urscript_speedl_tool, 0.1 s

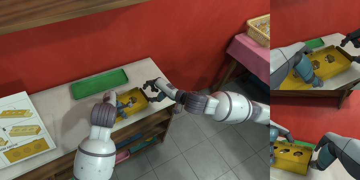R 57 715 496, -61 76 20, -35 -49 80, 26, tips 21 26 153, 22 90 155, 9 54 93. L -87 741 432, 30 94 18, 44 4 -90, 104, tips 22 3 153, 30 -129 154, 6 -113 155. Base. Camera 782, -1 81 59, 100 1 0

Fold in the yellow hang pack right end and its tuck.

speedl(in_tool([0.003, -0.012, 0.013, 0.18, -0.08, -0.41]), a=5) # right
rq_move(200) # right
set_thumb([0.000, 0.000, 0.000]) # right
set_index([0.000, 0.000, 0.000]) # right
set_middle([0.000, 0.000, 0.000]) # right
speedl(in_tool([0.000, 0.000, 0.000, 0.00, 0.00, 0.00]), a=5) # left
rq_move(65) # left
set_thumb([0.000, 0.000, 0.000]) # left
set_index([0.000, 0.000, 0.000]) # left
set_middle([0.000, 0.000, 0.000]) # left
set_base([0.000, 0.000, 0.00])
